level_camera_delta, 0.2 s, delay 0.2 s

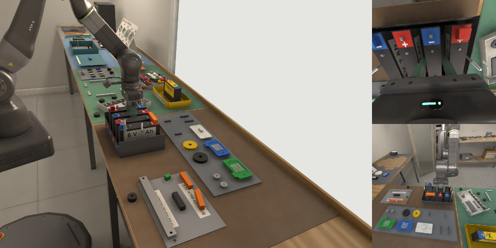R -182 497 948, 0 100 0, -45 0 89, 44. Base. Camera 1433, 4 48 88, 100 -8 0

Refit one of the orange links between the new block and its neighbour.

R503467496500499500498 B500500500
